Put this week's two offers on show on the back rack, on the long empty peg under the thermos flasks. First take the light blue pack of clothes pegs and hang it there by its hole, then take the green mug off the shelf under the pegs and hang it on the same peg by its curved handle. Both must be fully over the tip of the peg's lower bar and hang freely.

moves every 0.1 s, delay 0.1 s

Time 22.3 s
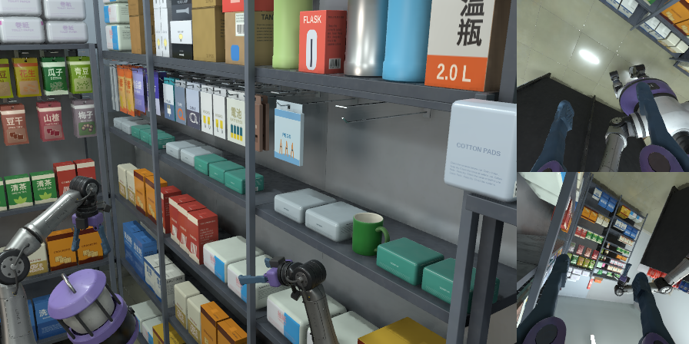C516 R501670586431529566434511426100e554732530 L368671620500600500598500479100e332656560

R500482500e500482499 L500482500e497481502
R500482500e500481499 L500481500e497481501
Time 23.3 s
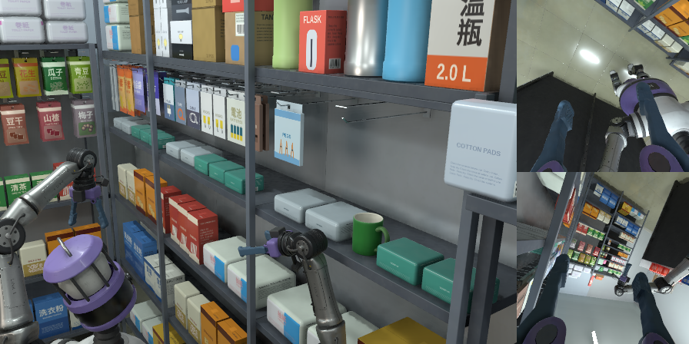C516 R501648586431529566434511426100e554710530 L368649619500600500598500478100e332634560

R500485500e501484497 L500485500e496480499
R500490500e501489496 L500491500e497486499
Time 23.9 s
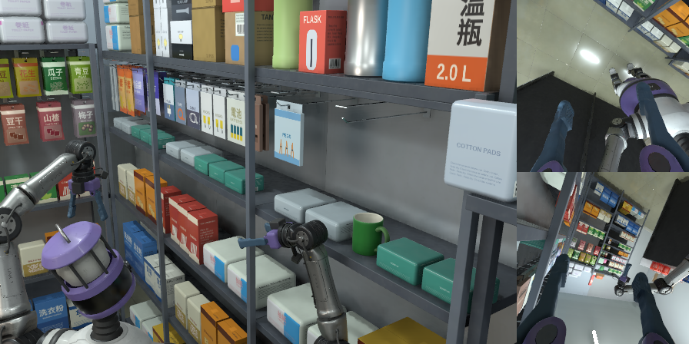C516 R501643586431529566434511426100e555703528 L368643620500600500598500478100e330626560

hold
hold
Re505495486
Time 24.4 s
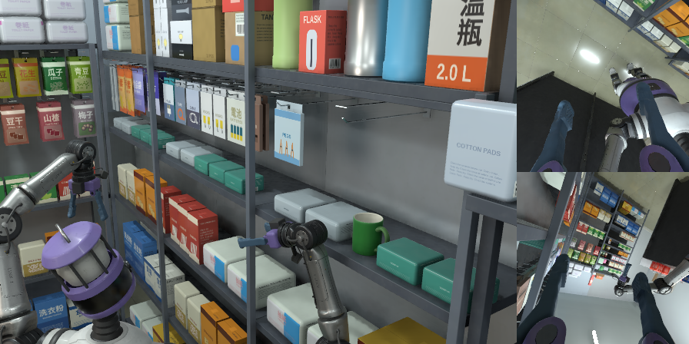C516 R501643586431529566434511426100e555702526 L368643620500600500598500478100e331626560

Re504489476
Re503490478
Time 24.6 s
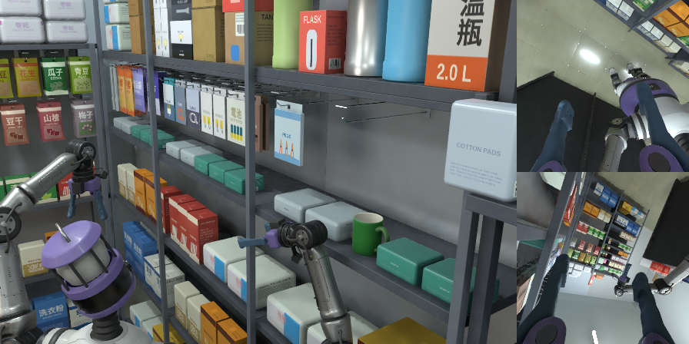C516 R501643586431529566434511426100e557699518 L368643619500600500598500478100e331626560

Re502489480
Re501490483
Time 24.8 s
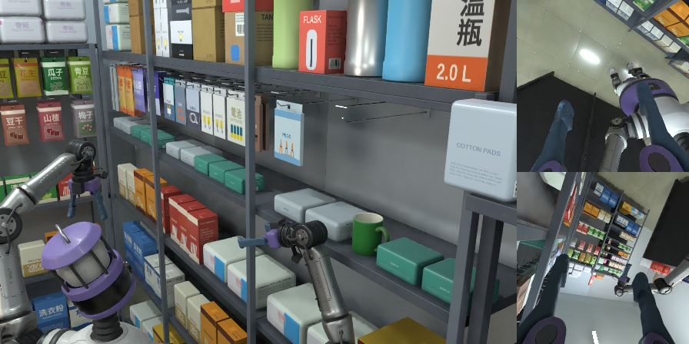C516 R501643586431529566434511426100e557697516 L368643620500600500598500478100e331626560

R500499499501500501500e501494485
R499496501503500503500e501500489
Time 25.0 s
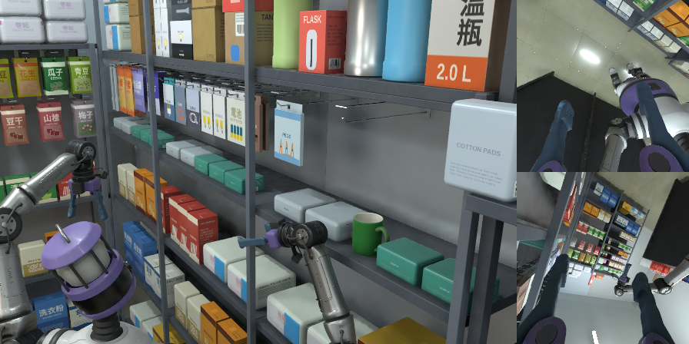C516 R501643586431529566434511426100e558695512 L368643619500600500598500478100e331626560

R498493503505500507500
R497490505508501510500
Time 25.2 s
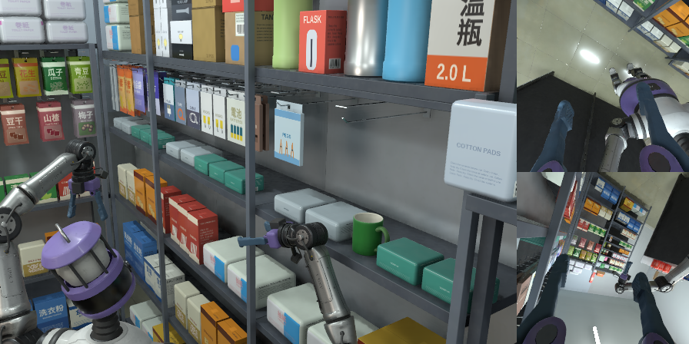C516 R501642586430524567433511426100e558695509 L368643619500600500598500478100e330626560

R496487505510501513500
R496485505511501514500
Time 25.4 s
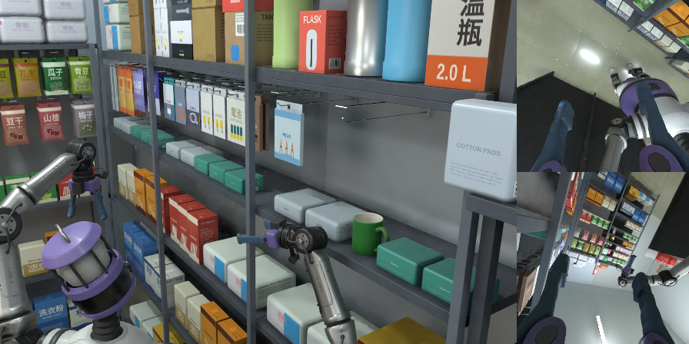C516 R500639587429514569432510427100e558696507 L368643620500600500598500478100e331626560

R496484505512501514500
R496485506512501515500
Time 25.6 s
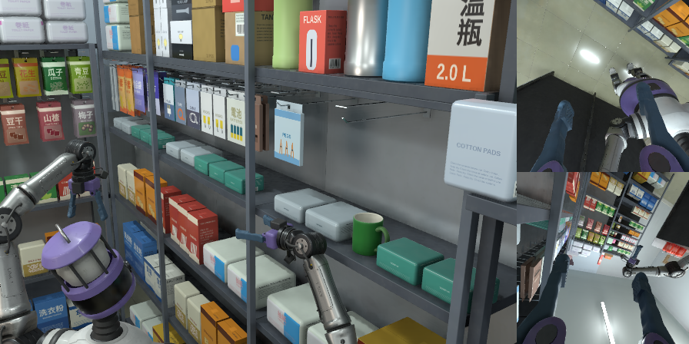C516 R499636588428500570431509429100e558698504 L368643619500600500598500478100e331626560

R497485506511501515500
R497485506511501515500
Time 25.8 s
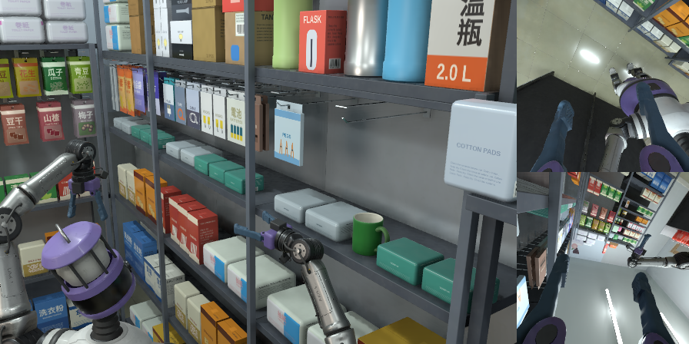C516 R498633590430486570429507430100e558699501 L368643619500600500598500478100e331626560

R497485506512501515500
R498485506512501515500
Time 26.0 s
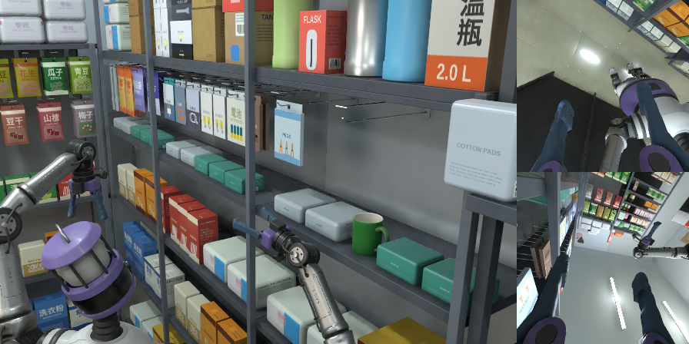C516 R498629591433473569428505431100e558700500 L368643619500600500598500478100e331626560

R499485506511502515500
R500485507510503515500
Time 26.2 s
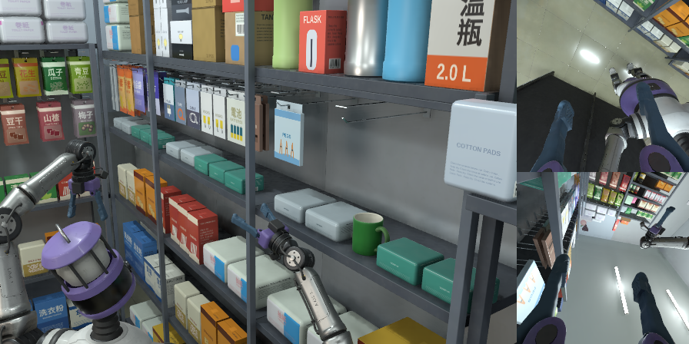C516 R497626592437459566427502432100e558701501 L368643619500600500598500478100e331626560

R501486507510503515500
R503487508510504516500
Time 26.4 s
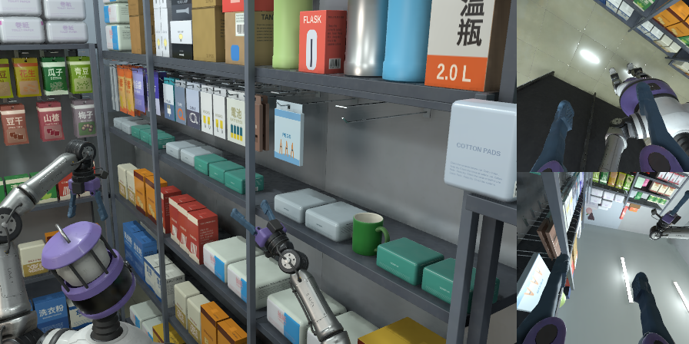C516 R497623594444448564425499434100e558703504 L368643619500600500598500478100e331626560

R504487509510505516500
R505487509509505515500
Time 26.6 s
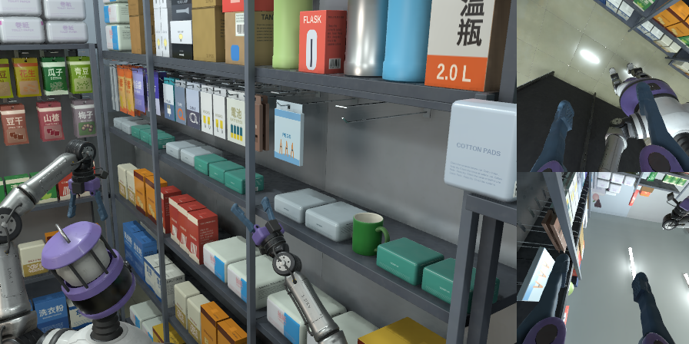C516 R498620596453437562423494436100e558706509 L368643619500600500598500478100e331626560

R506488509509505515500
R507488509508505516500
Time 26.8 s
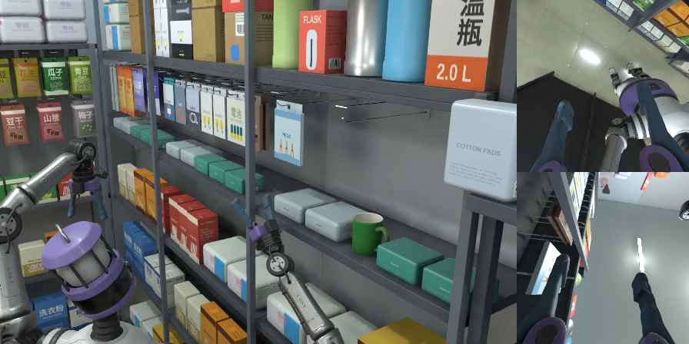C516 R499617598463428559422490438100e557708515 L368643619500600500598500478100e331626560

R508489510508506517500e490511537
R509490510507507516500e488513538
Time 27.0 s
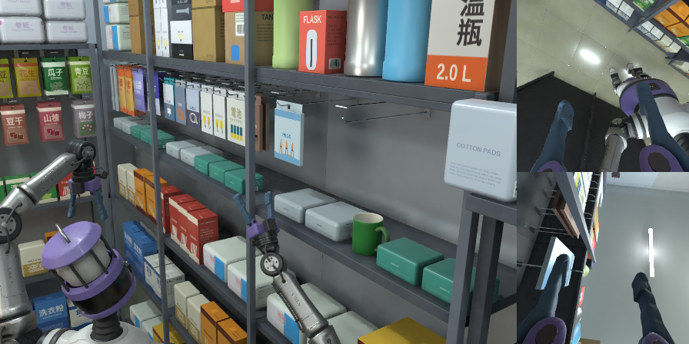C516 R501614600475421555421484441100e556710522 L368643619500600500598500478100e331626560

R511490511506507516500e487510536
R512490510506507516500
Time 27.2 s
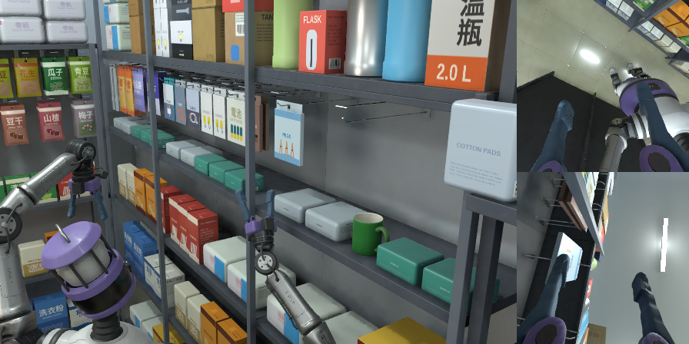C516 R503612602488416552421477444100e553713530 L368643620500600500598500478100e331626560

R512491510506507516500
R512492511506508516500
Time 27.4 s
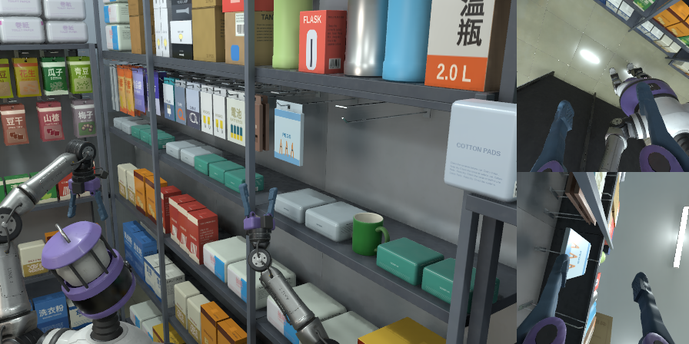C516 R506610604501413549421470447100e550714538 L368643619500600500598500478100e331626560

R512491512506508517500
R512492512505507517500
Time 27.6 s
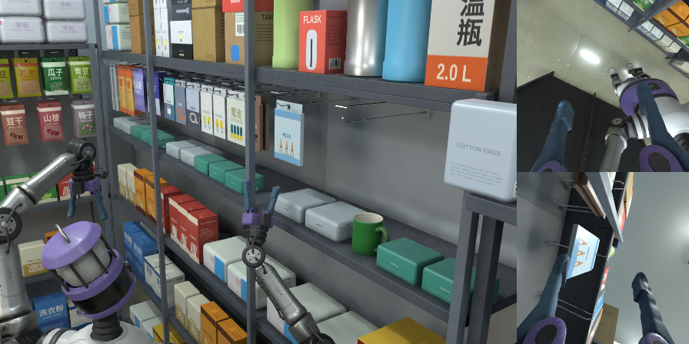C516 R509608607515412544422462450100e545715546 L368643619500600500598500478100e331626560

R512492511505507516500
R512492509505507515500
